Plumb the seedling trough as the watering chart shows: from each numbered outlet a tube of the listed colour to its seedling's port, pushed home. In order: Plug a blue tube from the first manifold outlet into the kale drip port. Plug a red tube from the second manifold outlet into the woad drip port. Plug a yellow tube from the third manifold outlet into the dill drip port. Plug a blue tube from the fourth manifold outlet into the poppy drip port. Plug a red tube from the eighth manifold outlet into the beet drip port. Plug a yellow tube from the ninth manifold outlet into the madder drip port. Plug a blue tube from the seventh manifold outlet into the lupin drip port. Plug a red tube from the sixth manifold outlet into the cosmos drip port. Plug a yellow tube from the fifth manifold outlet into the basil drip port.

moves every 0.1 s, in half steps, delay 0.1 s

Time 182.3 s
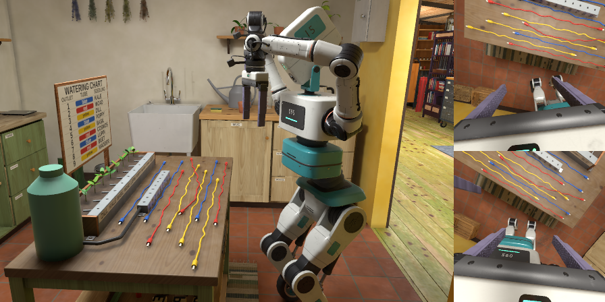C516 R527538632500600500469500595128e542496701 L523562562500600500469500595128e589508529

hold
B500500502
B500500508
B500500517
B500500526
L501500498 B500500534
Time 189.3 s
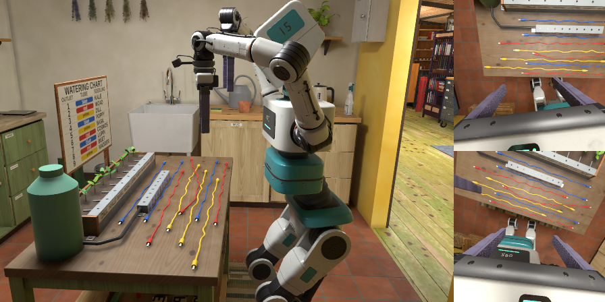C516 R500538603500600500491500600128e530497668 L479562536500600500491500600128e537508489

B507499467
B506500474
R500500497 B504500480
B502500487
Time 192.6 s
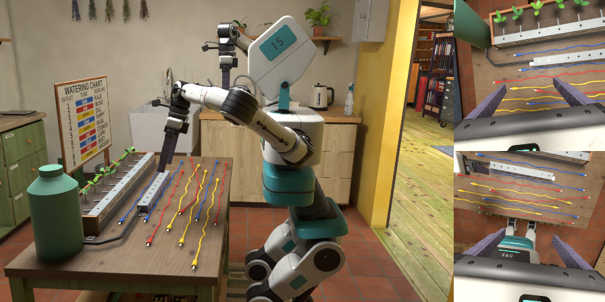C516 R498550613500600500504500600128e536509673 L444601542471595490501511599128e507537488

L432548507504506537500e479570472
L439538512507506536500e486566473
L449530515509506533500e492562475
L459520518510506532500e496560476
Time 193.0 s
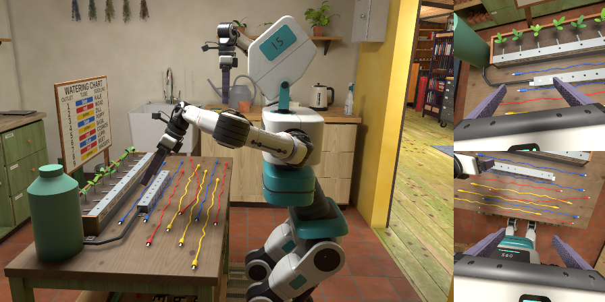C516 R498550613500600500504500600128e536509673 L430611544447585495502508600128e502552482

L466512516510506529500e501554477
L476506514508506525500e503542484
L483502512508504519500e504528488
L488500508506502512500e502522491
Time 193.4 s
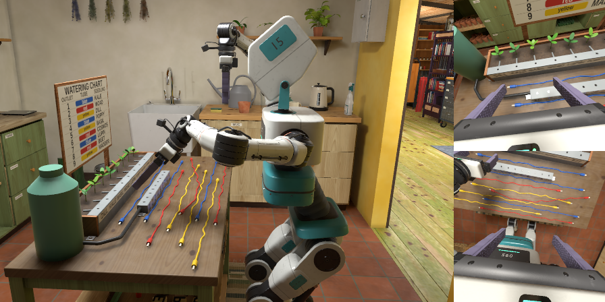C516 R498551613500600500504500600128e536509673 L423613547431573502505502600128e501564478

L493500505502502507500
hold
hold
hold
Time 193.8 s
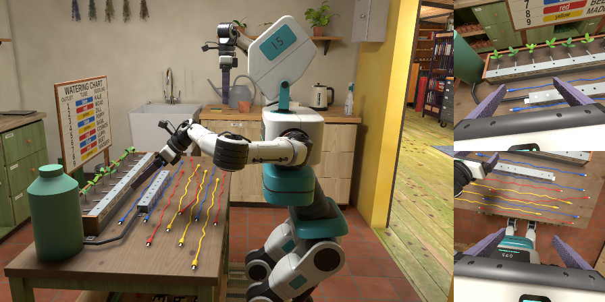C516 R498550613500600500504500600128e536509673 L422613548428570504506500600128e502567477

R501500498
R502502494497500497500
R503506484491502495500
R503510474485504493500
R506512464480504489500
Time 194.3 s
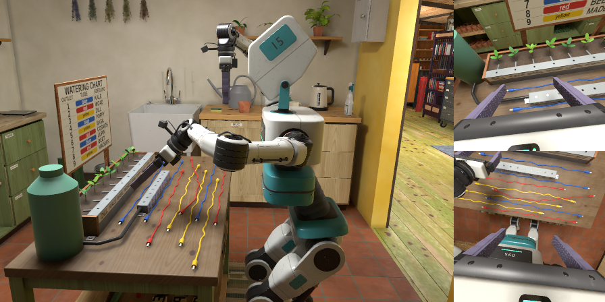C516 R499551610502600495505505600128e535509673 L422613548428570504507500600128e502567477

R512512453476506485500e473518517
R515510443468510482500e468524523
R519504435463514475500e466528526
R523494431460518470500e463532529
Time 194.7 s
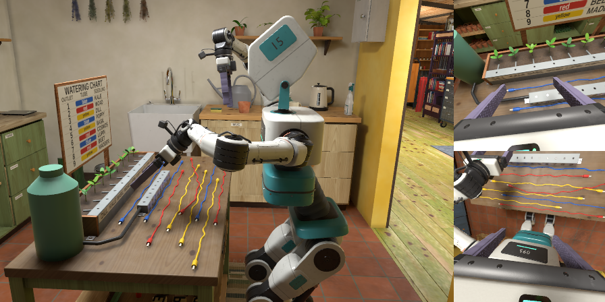C516 R502554597516594471515527595128e528514678 L422613548428570504507500600128e502567477

R525480425456520462500e459538534
R527466426453524454500e458544536
R522448428452528445500e459552541
R516430436451532437500e459558541
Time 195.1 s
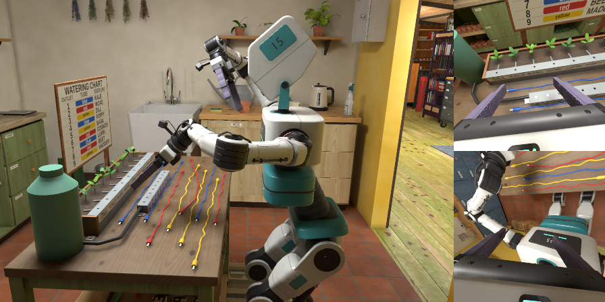C516 R507548583533575442539545580128e522521683 L422613548428570504507500600128e502567477

R503412448453536428500e461566545
R483398463453536418500e465572546
R461390481455536409500e469576547
R436390502457536401500e475584549
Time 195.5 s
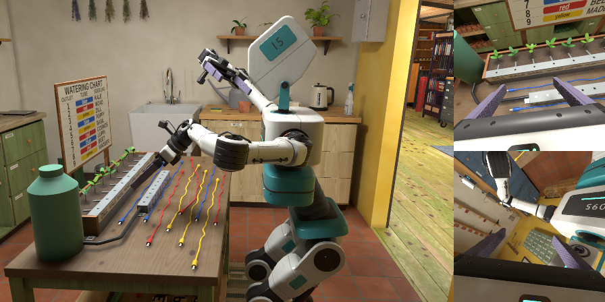C516 R506529573542527413581533549128e513534692 L422613548428570504507500600128e502567477

R409398524459534392500e484586549
R381416545461532386500e492588548
R359442563464528380500e499588546
R343476581463526374500e507592545
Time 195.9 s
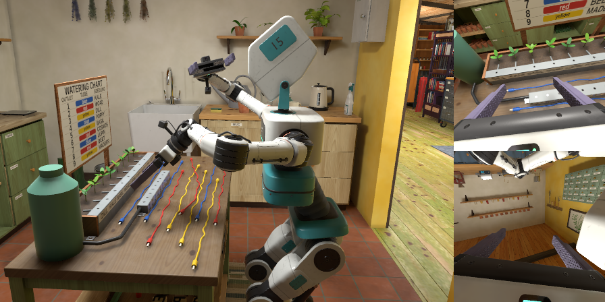C516 R484508580517473405591468525128e510551702 L422613548428570504507500600128e502567477

R333516594463524372500e519592546
R338558598464520373500e524580537
R359592571474518383500e521560528
R388612527484516396500e505526507 L500500500
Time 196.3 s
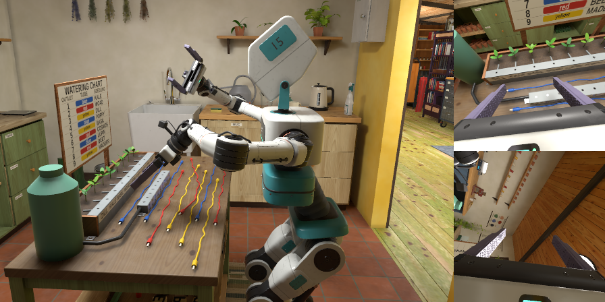C516 R446519600459461417523408532128e515572713 L422613548428570504507500600128e502567477

R408618502487514405500e492504494
R420626500486516406500e488498490
R431632508484520409500e489494491
R444632519481526415500e491494492
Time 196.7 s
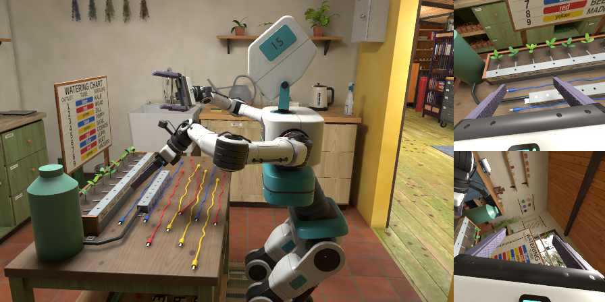C516 R430542601434488425469415542128e513573712 L422613548428570504506500600128e502567477

R454628527482532421500e491492492
R465624536482536426500e489490488
R476618542483540432500e489488488
R486612548482544439500e489490488
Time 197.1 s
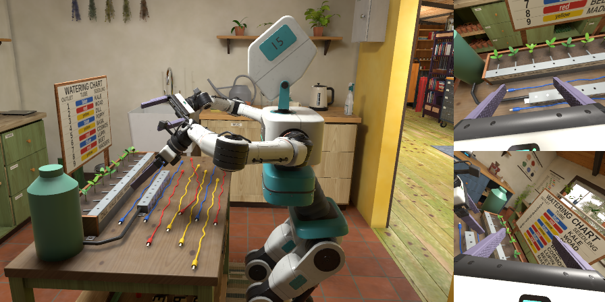C516 R421570608421521443441450564128e511572710 L422613548428570504506500600128e502567477

R494604552482544446500e492492491
R501594555484546453500e492492491
R507584558487546459500e492490491
R511574556489544466500e492492491
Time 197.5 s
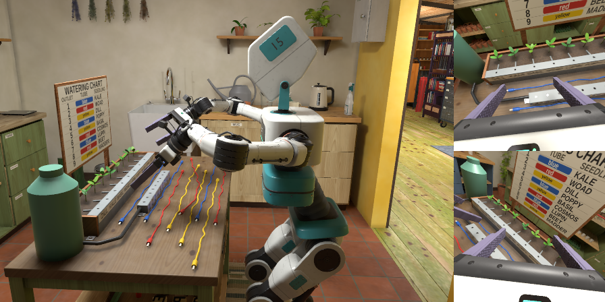C516 R420592619418547466454482587128e510570709 L422613548428570504507500600128e502567477

R514566553491542470500e490492490
R516556549492540475500e490496490
R518544548492536481500e495496493
R517538542495532483500e497496497
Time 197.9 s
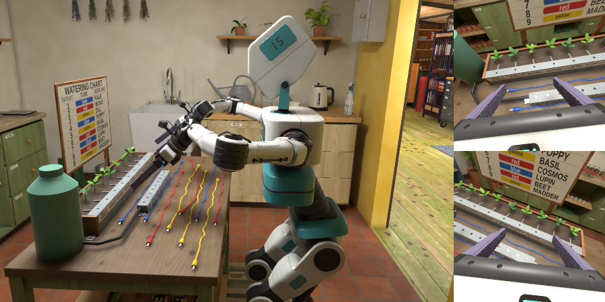C516 R424606631422562488481496598128e508569707 L422613548428570504506500600128e502567477

R515530538497528487500e495496493
R514524530498524490500e494498492
R512518523498520493500e495500496
R509512518499514494500e497498497
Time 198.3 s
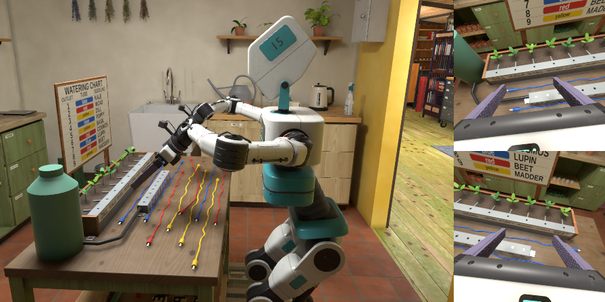C516 R427612639427568502503500600128e507569706 L422613548428569504507500600128e502567477

R504508511500508497500e500496500
R502502504e500498500
hold
R500500500
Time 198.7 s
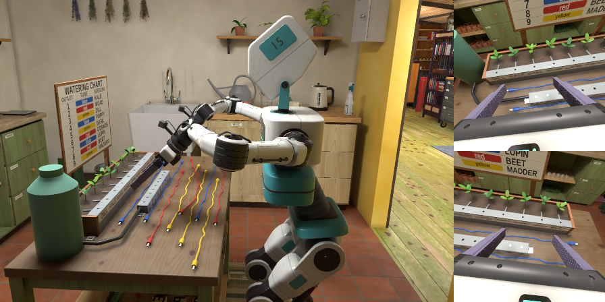C516 R428613640428569505506500600128e507568706 L422613548428570504506500600128e502567477

hold
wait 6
R499498504503498497485 L498498499497504497485
R498496506506494492470 L497494497492508494470
R496492512511488486500 L494490498489512488500
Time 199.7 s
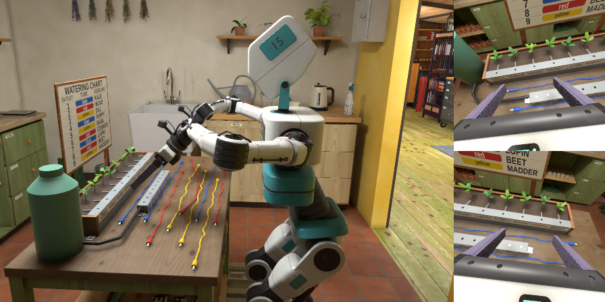C516 R428613641429571505505499600128e507568706 L422613548429571505509502600128e502566477

R495488516517482483460 L493490497483516483460
R495486519519480480467 L494488495478518482476
R494486521519480477474 L494486492477520481480
R494484521519480477500 L494486492478520480500
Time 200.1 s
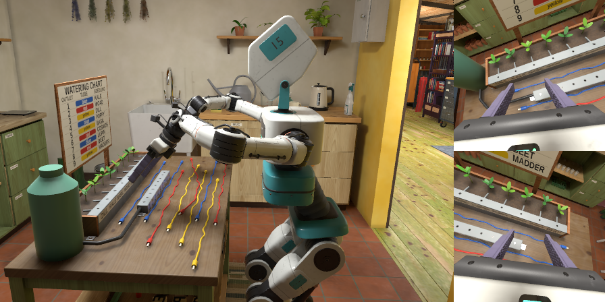C516 R427610645439579505491486599072e507565705 L420610547439579503522514597073e500563480

R494484521520478478485 L492484494478520480485
R494484521520478478500 L492484494477522481500
R494484521520480478485 L491484492477522481485
R494484523520480478500 L492486491477520481500
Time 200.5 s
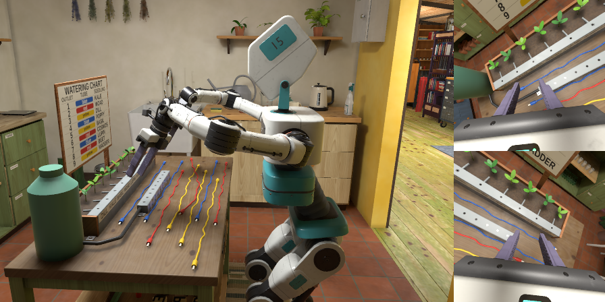C516 R425607649453588509472475593043e505561701 L419607545452588497540525588042e496558487

R494486523520480478486 L492484491477520481487
R494484523520480478500 L492484491477520481500
R494484523520478478500 L492484491477520481500
R494490526520478478500 L493488489477520481500
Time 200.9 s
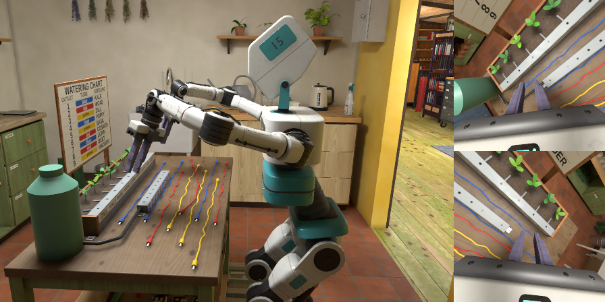C516 R424603655468593517450468581024e500556693 L417603543466593487559532574025e491553499

R494496529520480478500 L493494489477520481500
R495502532520480478500 L493504489478520480500
R495510535520480478500 L494512488478520480500
R497516539520480478500 L493514487477522481500
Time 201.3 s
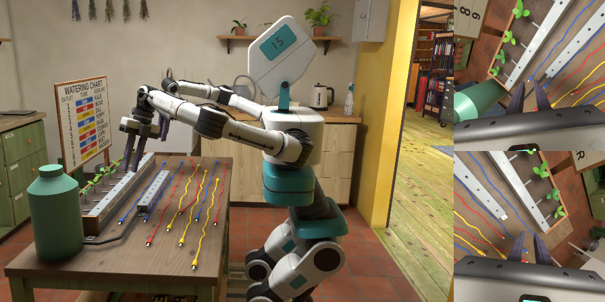C516 R423603662481594527433467567024e496555686 L415603541478594476575532558025e487553509

R497516539522478479500 L493514487477522481500
R497514539522478479500 L493514487477520481500
R495514537520480478500e487500469 L493514487475520483500
R494514539520480478500 L491514485475520483500
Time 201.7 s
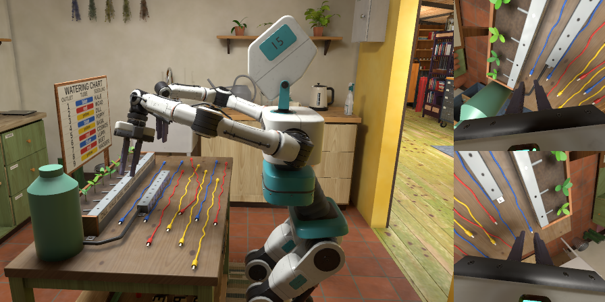C516 R422606669490592538420470551024e494556681 L414606538486592464586529541025e484554518

R494512539520478478500 L491514485477520481500
R495514537520478478500 L491514485477522481500
R495516537520480478500 L493518487477522481500
R496528533520480478500 L493526489478520482500
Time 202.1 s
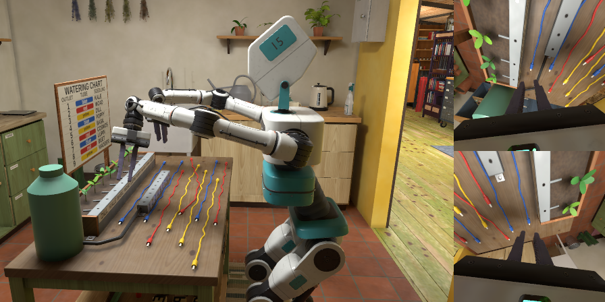C516 R421609678499586551408479534024e491557675 L412609535492586450595521522025e482557529

R496540530519480480500 L495540491478518482500
R498556524518482481500 L496556492480518484500
R499566520517482483500 L495566493481518485500
R499570517515484484500 L495568493481516485500
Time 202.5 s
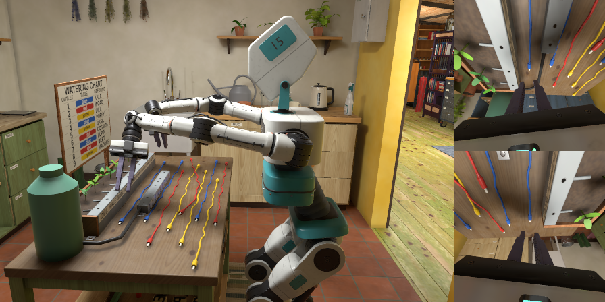C516 R421620684504578562402490518024e488563671 L411620533496578438599510506025e480565538

R497564516514486486500 L498564496483516486500
R498550512510488488500e494522485 L498550496488512490500
R499532507506492492500e496512489 L498532496492508494500
R500514503503496497500e497506495 L500514500
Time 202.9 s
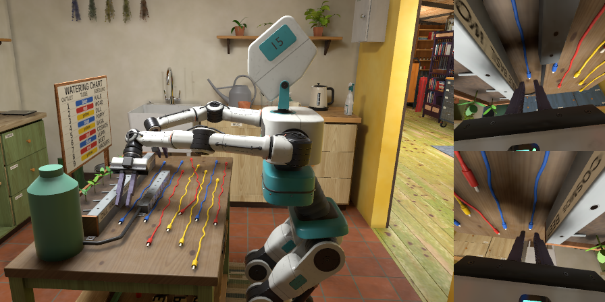C516 R420632687505571570400500507024e486571668 L411632532496571430600501495025e480575544

Re499504502
hold
R500500500500500500500
hold
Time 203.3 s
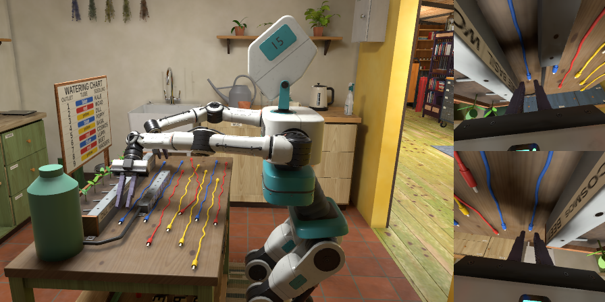C516 R420633687505571570400500506024e486572668 L411633532496571430600500494025e480577545

hold
R501512506 L499512494
R500524510502502501500 L500526487500498500500
R498534512502504501500 L498536483
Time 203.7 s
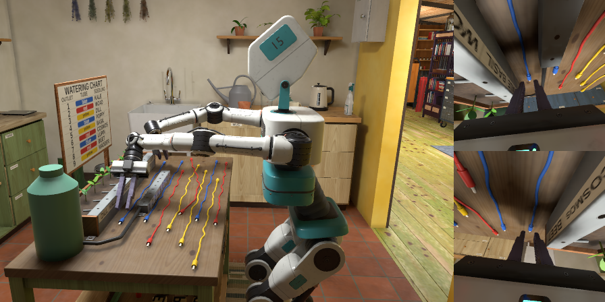C516 R420635688505571571400500506024e486572668 L411635531496571430600500494025e480577545

R498536512 L500538482
R500530510500502500500 L500528487
R499518507 L501518493500498500500
R499508502 L500508497
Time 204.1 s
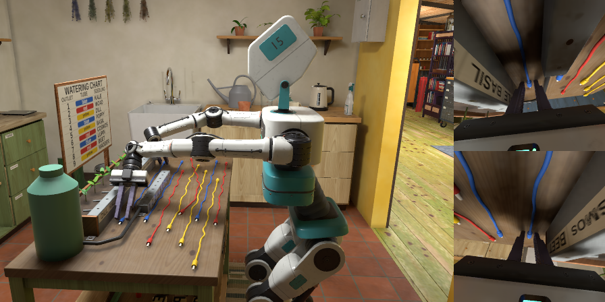C516 R420642690506570571400500509024e485578667 L411642527497571430600500496025e480582543

hold
hold
R500504500500500500476 L500502500500500500475
hold
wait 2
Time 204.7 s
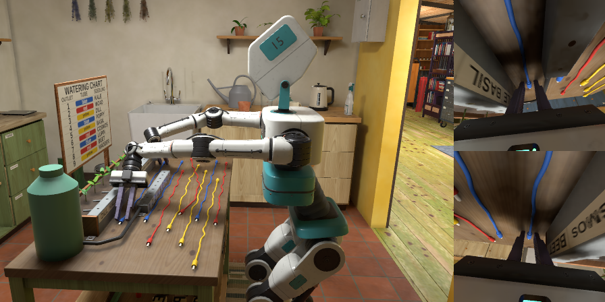C516 R420642690506570571400500509024e485578666 L411642527497571429600500496024e480582544

hold
hold
hold
hold
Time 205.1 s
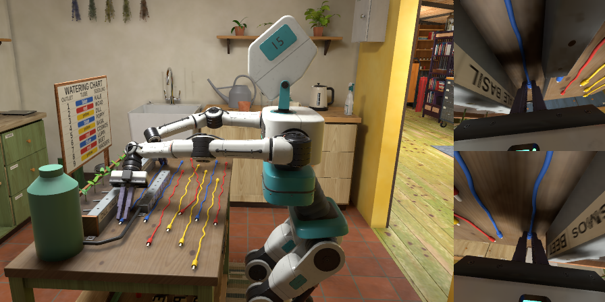C516 R420642690506570571400500509012e485578666 L411642527497571429600500496012e480582543

R499492502 L500492500
R500478500 L500478500e497478495
R503458497496500502500 L500458497503500503500e494460482
R503446493492502504500 L504444495507498503500
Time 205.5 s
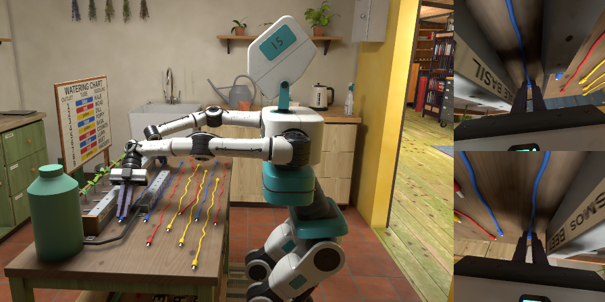C516 R420639690506570571400500508012e485576667 L411639528497571430600500496012e480580543

R510442485485506506500 L511442493516494505500
R513444474477508509500 L515446491525490507500
R518446468471510510500e523452542 L519448490531488510500
R519448467467510512500 L522448489534488509500
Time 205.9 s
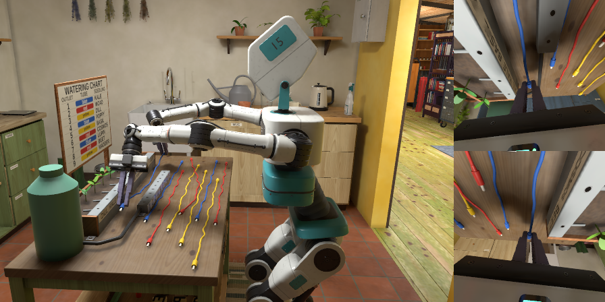C516 R422626686504580560401495513012e488568674 L413627526496580440600506501012e480568530

R519450464467510512500 L520448488535488511500
R519450464467510512500 L519448490535488511500
R517448463466510511500 L519448490535488511500
R516448464464512512500 L519448490534488512500e534472427
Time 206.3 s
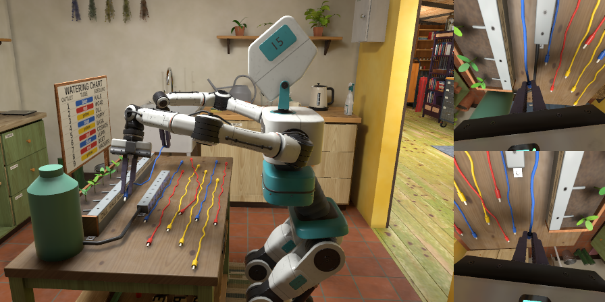C516 R426615678499592539403490522012e493560684 L418615524492592462598513512012e485558510

R516448464466512513500 L519448490532488511500
R517448463467510512500 L519446490534488509500
R516446461467510512500 L518448491535486511500
R516450459467510512500e528490533 L514450489535486511500
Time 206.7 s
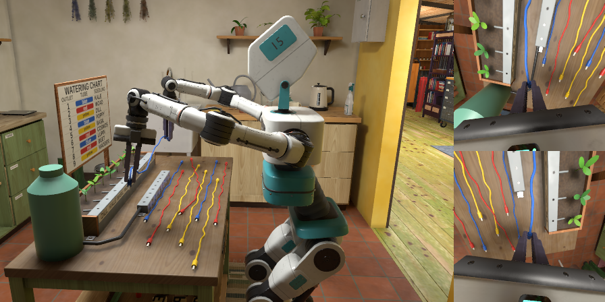C516 R430602669491599511407487534012e501556694 L422602521485598489595517527012e495554491

R514458452468512510500e525490526 L509458486534486509500
R510470441467514509500 L503470484532484508500
R507482428467516509500 L494484479531482507500
R505492421468518508500 L488492477532480505500
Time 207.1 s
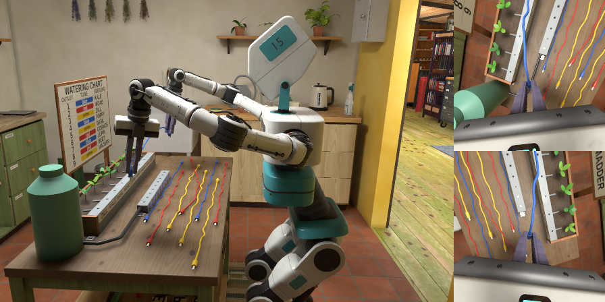C516 R433595658484598491411489545012e505555698 L423595518479597509590515541012e500555484

R503496417469518506500 L487496474532478505500
R501498416468518505500 L485496475532478505500
R503496414467518506500e507514513 L485496475530480504500e523516472
R503496417468518508500e509512515 L485496475530478504500
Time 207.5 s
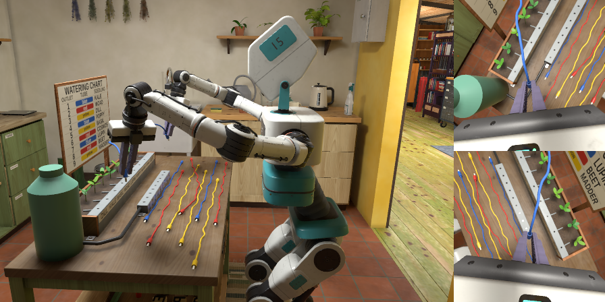C516 R433594640476593472419497559012e505558701 L420594513473592528582507557012e505560476

R503494417468516508500e506516512 L483494476530478504500
R501496416471516507500e501516506 L482496480529480506500
R498504411475516505500e489510491 L479500494523482506500
R493508404479512506500e481508482 L477504509519484505500
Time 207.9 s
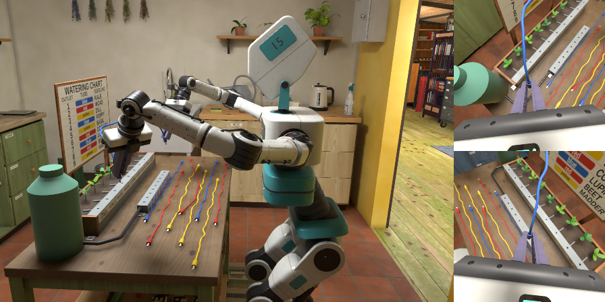C516 R434593621466583456428507569012e506561703 L416593508464583542571495570012e509563471

R490514399485510506500e471502466 L471510526515488504500
R489520396489510507500 L467512535510488503500
R488520395492510506500 L466514539507488503500
R488522395491510505500 L467512540508488506500
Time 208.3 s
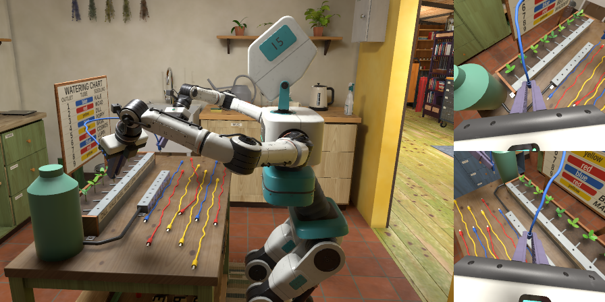C516 R431597599459577451433511573012e500561695 L410595514458578546564490576012e509566471

R486522393491510505500e465496435 L467512540509490505500
R486522396492508506500 L467512540509490505500
R486520396492508506500 L468514539509488505500
R487524399492510506500 L470516537506488505500
